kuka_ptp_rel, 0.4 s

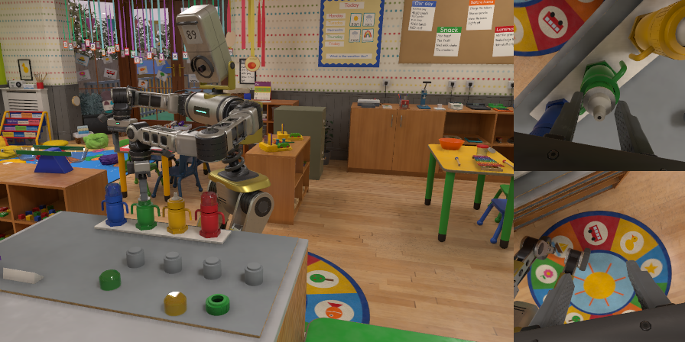R joints 96 57 -85 126 -81 96 39, 348 -200 222, 0 0 -100, 50 -86 0, 65. L joints 80 37 -84 110 -98 92 54, 403 119 134, 0 0 -100, 31 95 0, 40. Torso joints 421. Base. Camera 857 1361 571, -57 -77 -27, -80 59 0

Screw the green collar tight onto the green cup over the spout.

R: PTP_REL {A1 0.05, A2 -0.17, A3 0.00, A4 -0.01, A5 0.03, A6 0.05, A7 0.16}
L: PTP_REL {A1 3.61, A2 3.99, A3 3.53, A4 1.74, A5 4.65, A6 3.62, A7 -1.27}
L: GRIP(78.4)
